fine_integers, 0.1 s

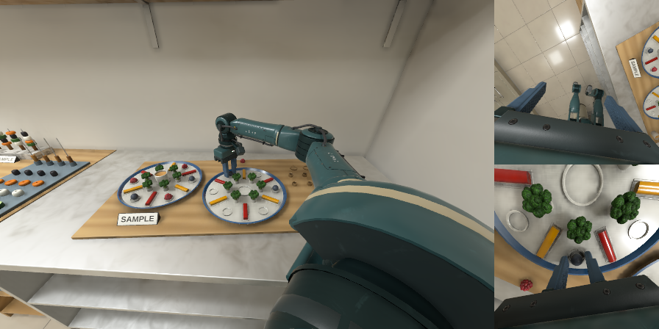R 514 -451 39, -1 0 -100, 0 100 0, 31. L 506 223 369, 0 0 -100, 0 -100 0, 110. Base. Head -49 32. Camera 88 -68 425, 56 -64 -52, -75 -66 0
51421,-45106,3861,56,-31336,60,3104,50648,22311,36858,31414,5,15,11000,0,0,0,-8554,5502

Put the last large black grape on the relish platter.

51410,-45247,5561,61,-31341,54,3104,50648,22310,36856,31414,5,15,11000,-4,-11,0,-8547,5502
